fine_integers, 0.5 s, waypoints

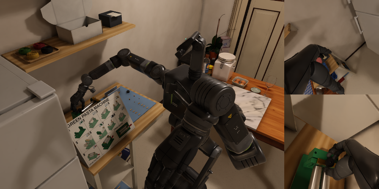R 412 -603 142, 0 -2 -100, 100 6 0, 27, tips 16 24 124, 26 66 126, 5 67 125, -10 41 62, -22 41 56. L 515 322 622, 0 0 -100, -100 0 0, 96, tips 15 12 123, 21 -106 124, 4 -106 125, -13 -107 122, -28 -104 102. Base. Camera 746 514 1090, -50 -62 -61, -77 63 -2
41199,-60328,14193,21449,22803,-209,2716,1601,2432,12450,2629,6596,12594,453,6700,12518,-985,4149,6218,-2202,4070,5573,51487,32217,62156,-22209,22214,66,9600,1503,1201,12308,2109,-10565,12424,399,-10619,12530,-1254,-10691,12154,-2814,-10437,10222,0,0,0

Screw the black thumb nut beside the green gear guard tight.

41185,-60361,14195,21454,22798,-210,175,1167,4127,12239,2586,5112,12480,1024,5890,12397,-986,4151,6233,-2185,4070,5575,51485,32188,62163,-22199,22207,48,9600,1502,1201,12308,2109,-10565,12424,399,-10619,12530,-1254,-10691,12154,-2814,-10436,10222,9,9,0
